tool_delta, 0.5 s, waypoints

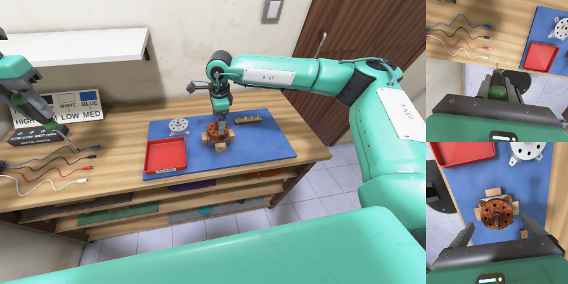R 21 416 455, 0 100 0, -18 0 98, 108. L -418 244 293, 0 100 0, 99 0 16, 29. Base. Head -10 50. Camera 545, 0 77 64, 100 0 0

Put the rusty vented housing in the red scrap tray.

R500499549500500500500 L500500500500500500471 B500500500
